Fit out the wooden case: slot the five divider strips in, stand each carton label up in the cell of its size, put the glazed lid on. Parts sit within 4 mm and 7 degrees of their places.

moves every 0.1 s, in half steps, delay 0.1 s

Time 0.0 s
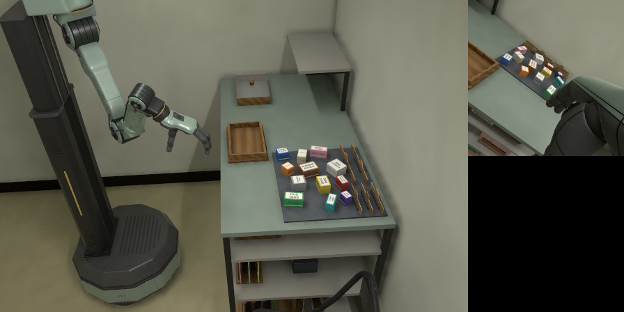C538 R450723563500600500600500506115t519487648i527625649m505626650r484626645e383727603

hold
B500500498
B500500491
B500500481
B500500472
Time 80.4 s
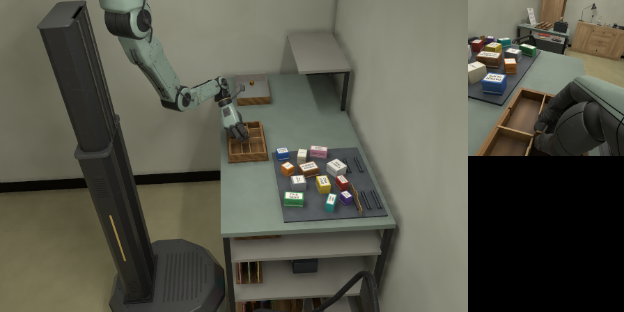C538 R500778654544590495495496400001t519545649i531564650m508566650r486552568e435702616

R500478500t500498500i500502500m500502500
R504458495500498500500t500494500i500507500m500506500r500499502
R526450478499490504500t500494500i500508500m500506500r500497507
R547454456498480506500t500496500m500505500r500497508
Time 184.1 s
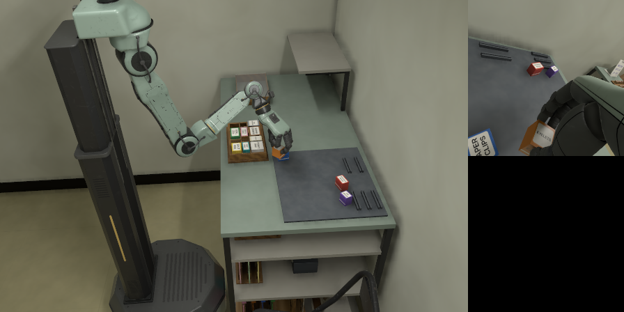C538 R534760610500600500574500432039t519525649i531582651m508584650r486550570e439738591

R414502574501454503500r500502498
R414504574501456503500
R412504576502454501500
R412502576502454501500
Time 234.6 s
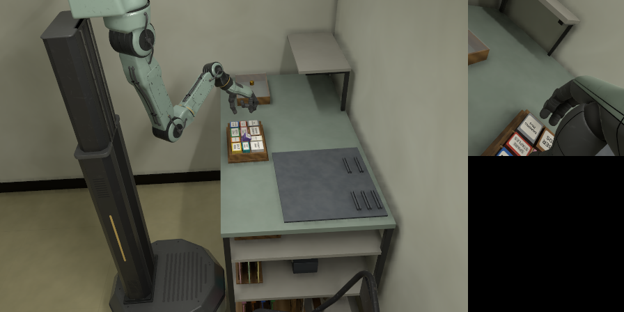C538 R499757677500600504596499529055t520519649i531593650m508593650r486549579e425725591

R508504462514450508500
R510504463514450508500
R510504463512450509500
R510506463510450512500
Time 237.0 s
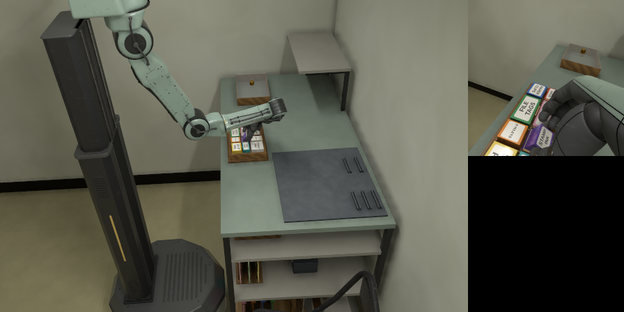C538 R504772649457590498495500600040t520526649i531586650m508585650r486549579e454718592

Rt500504500i500495500m500495500
Rt500499500i500495500m500498500
R500500500t500501500i500499500
R500500500499500497500t500506499m500497499r500500499
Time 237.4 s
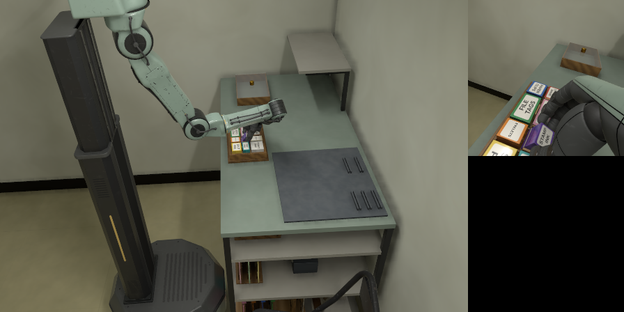C538 R504772650458591498495500600034t520527649i531581650m508581650r486549579e454718592

R496496500501500487500t501510498i499499499m500496498r500500496
R491490501500502477500i499498499
R487488499501500470500t500509498i500496499m500495498r500500496
R487488499499500468500t500508499i500495499r500500497
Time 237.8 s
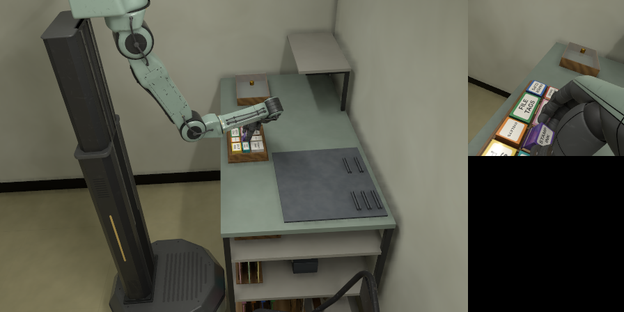C538 R503771650469595498496501600033t520529648i530581650m508581650r486549576e445721590

R487490499499500468500r500500497
R487492499499498470500r500501497
R492496499499498480500
R497498501r500501497
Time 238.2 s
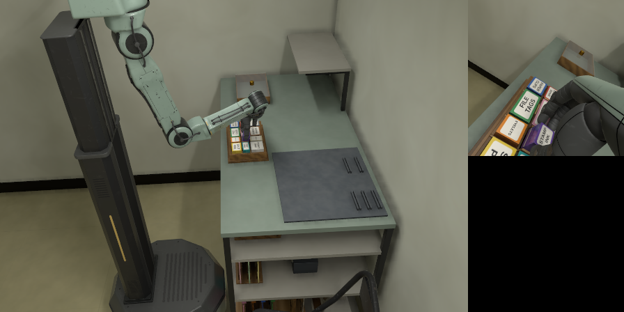C538 R501769650492600497495503600033t520529649i531580650m508580650r486550572e434724587

hold
Rr500501497
hold
hold
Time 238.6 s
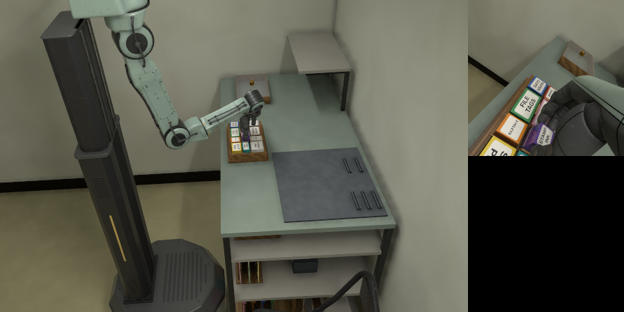C538 R502769650493600497495503600033t520529649i531580650m508580650r486550569e434724587

R496500499503500499500
R494502498504498495500
R494506498503498493500
R494508500502498488500
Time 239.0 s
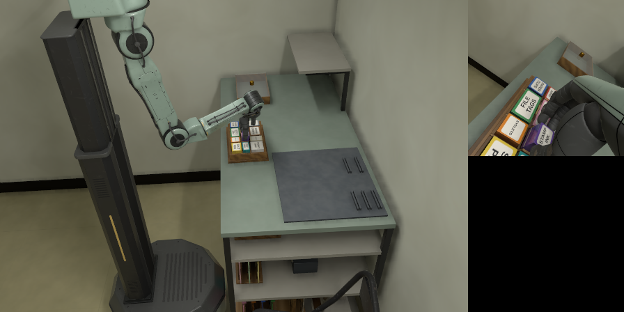C538 R501770650496600499495501600033t520529649i531580650m508580650r486551568e432724585

R491512501502500484500
R489514500503500482500
R492510499501500487500
hold
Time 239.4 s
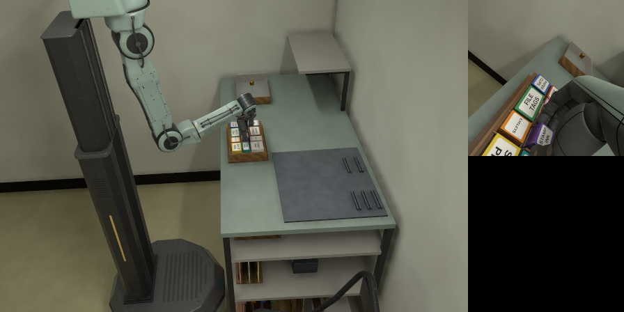C538 R500772650506600500494500600033t520529649i531580650m508580650r486551568e426725583

hold
hold
hold
hold
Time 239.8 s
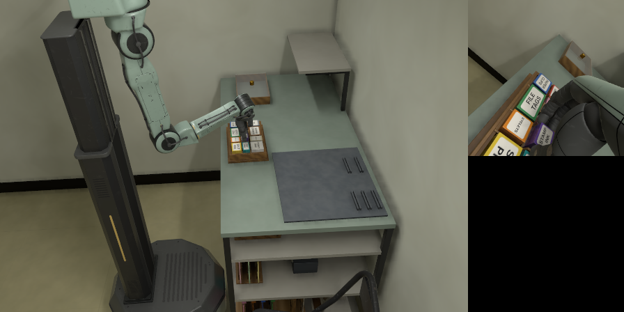C538 R500773650508600500494501600033t520529649i531580650m508580650r486551568e425726583

R500502500t500504500i500498500m500498500
Rt499500500i500499500m500499500
R500502500t500499500i500501500m500501500
R500502500
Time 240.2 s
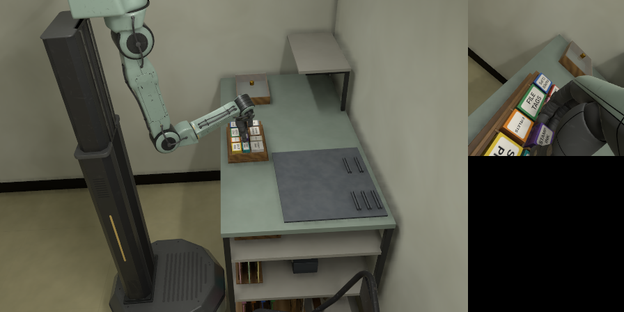C538 R500773650508600500494501600034t520528649i531581650m508581650r486551568e425726583

Rt501500500i500502500m500502500
R500498500t500499500i500502500
R501478509t500495500i500507500m500505500r500500501
R502454522502502501500t500496500i500507500m500506500r500498505
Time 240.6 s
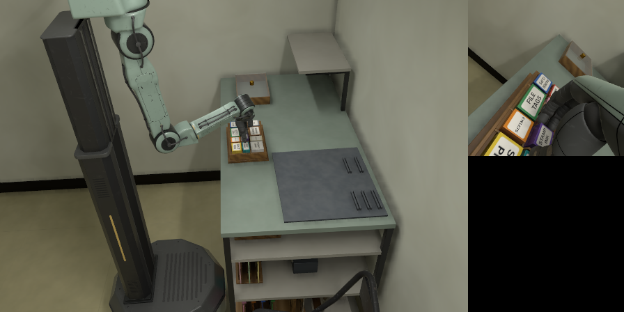C538 R499773650508600500494501600037t520526649i531582650m508583650r486551568e425726583

R504444553502506501500t500498499i500505500r500499506
R506444581504510501500r500499507
R508444597504510501500t500501500r500499506
R508444603504510501500r500499505
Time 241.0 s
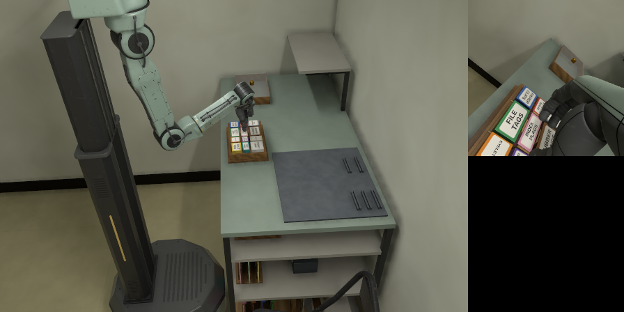C538 R501760663507600501500499600046t520523648i531588650m508588650r486549575e433724589

R508444603506512502500
R509442602506512502500r500500502
R509442602506512502500
R508444603506512500500
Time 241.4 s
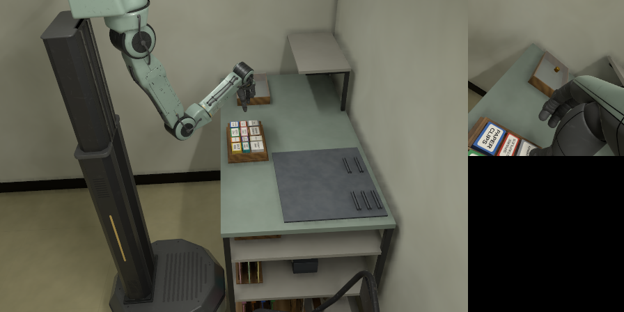C538 R503749684506600503508497600046t520524649i531588650m508588650r486549579e440721599

R508444603506510500500
R508442603506510500500
R509444602506512500500
R509444602506512500500
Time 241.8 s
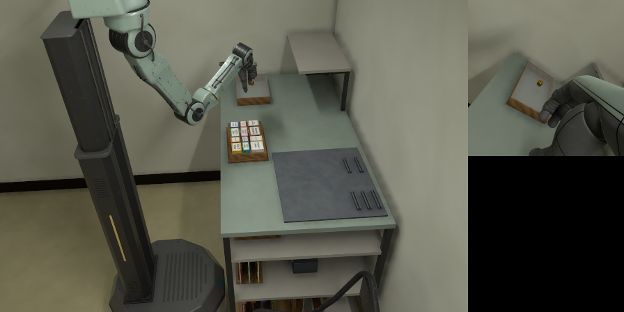C538 R505737707506600506516493598046t520524649i531588650m508588650r486549580e448714614

R509444602506510500500
R509444602506510500500
R509444602506512500500
R509442602506512500500
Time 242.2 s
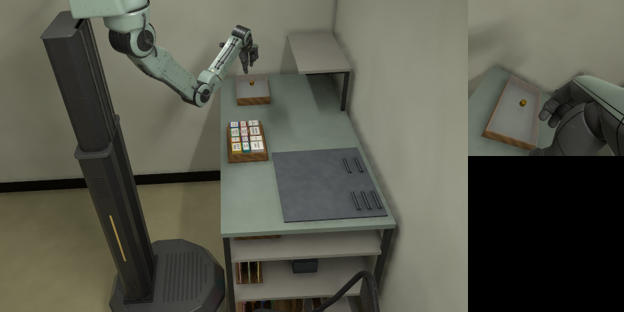C538 R507723733505599509526490596046t520524649i531588650m508588650r486549580e455699635

R509442602507512498500
R509444602507512498500
R508448597505510498500
R508450591505510498500
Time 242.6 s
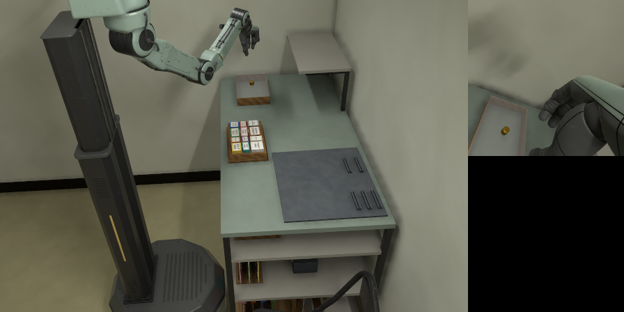C538 R509710756506599512534487593046t520524649i531588650m508588650r486549580e458681651

R507456578506508500500
R508462565504508500500
R508468559505508498500
R507472550505506498500
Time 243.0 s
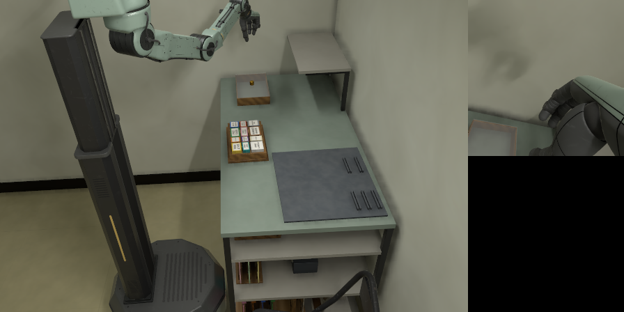C538 R510702771506599514540485591046t520524649i531588650m508588650r486549580e459667660

R507478539503504499500
R504488523
hold
hold
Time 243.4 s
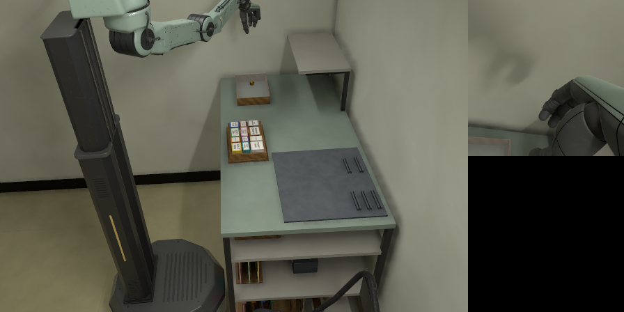C538 R511697780507599515542483589046t520524649i531588650m508588650r486549580e460651666

R503500499
hold
hold
hold
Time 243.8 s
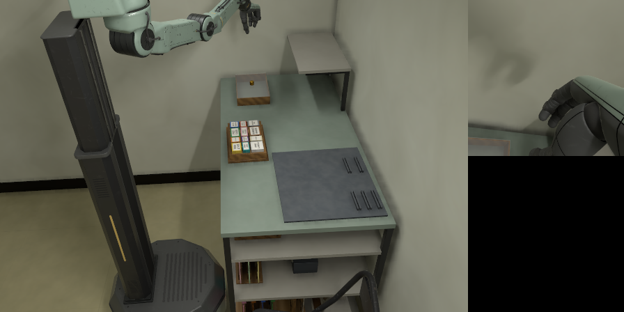C538 R511697780507599515542483589046t520524649i531588650m508588650r486549580e460652666

R501504498
R501510498e500516500
R501520498e500526500
R500528500e500532500
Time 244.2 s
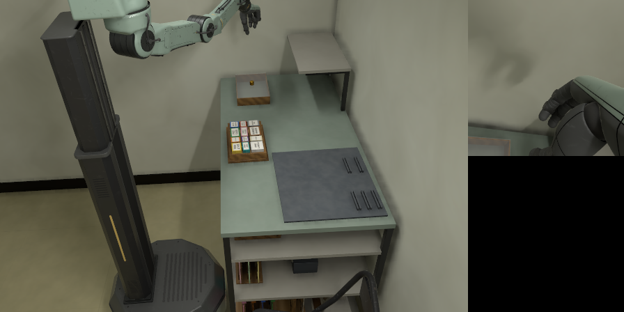C538 R511699780507599515542483589046t520524649i531588650m508588650r486549580e460653666

R499534502e500536500
R500544500e498544499
R500548500e498548499
R501556498e499550497
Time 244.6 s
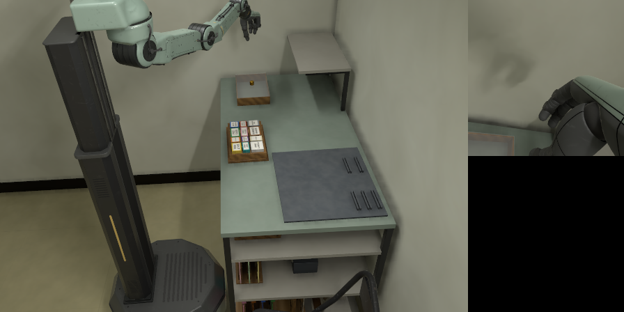C538 R511709780507599516542483589046t520524649i531588650m508588650r486549580e460664666

R500556500e498548499
R500550500e500546500
R500542500e500546500
R500540500e500546500
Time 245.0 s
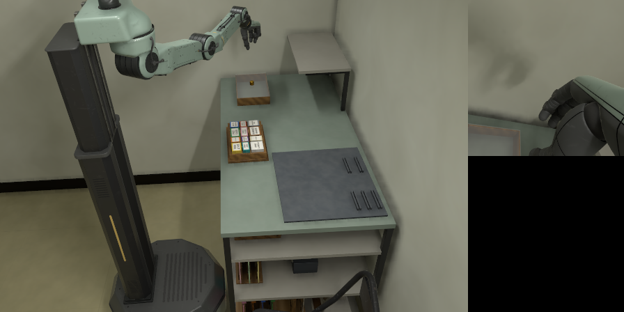C538 R511719780507599515542483589046t520524649i531588650m508588650r486549580e460672666

R500542500e500546500
R500544500e500546500
R500544500e500546500
R500544500e500546500
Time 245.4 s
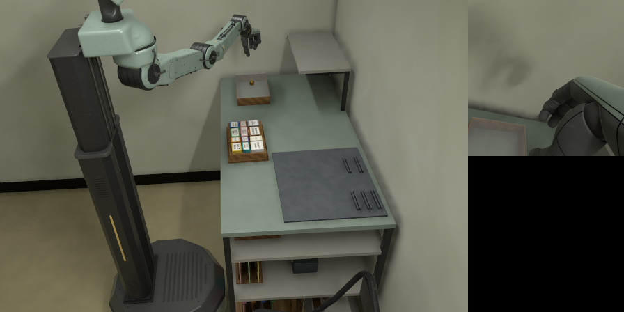C538 R511730780507599516542483589046t520524649i531588650m508588650r486549580e460684666

R501544498e500546500
R501542498e500546500
R500546500e500546500
R500546500e500546500
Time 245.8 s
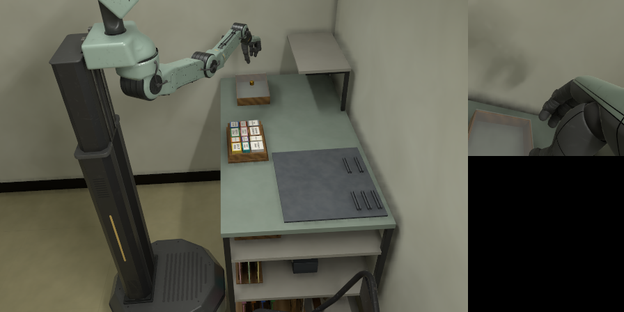C538 R511739780507598516542483589046t520524649i531588650m508588650r486549580e460692666

R500542500e500546500
R500542500e500546500
R500544500e500546500
R500544500e500546500
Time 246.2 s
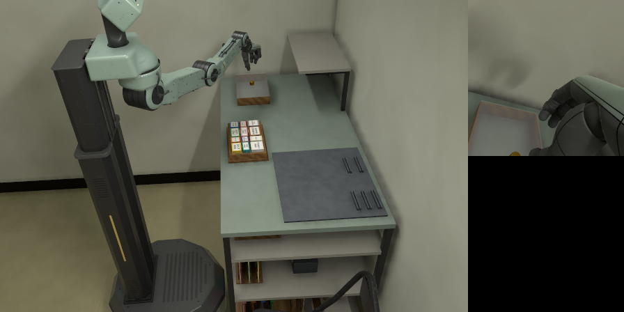C538 R511749780507599516542483589046t520524649i531588650m508588650r486549580e460702666

R500544500e500546500
R500544500e500546500
R500544500e500546500
R500542500e500546500
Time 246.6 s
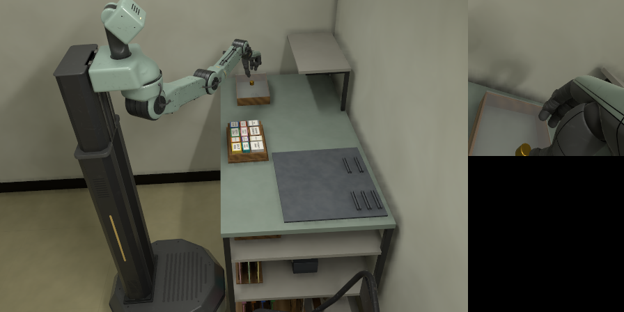C538 R511760780507598516542483589046t520524649i531588650m508588650r486549580e460714666

R500534500e500544500
R500526500e500536500
R500516500
R500508500
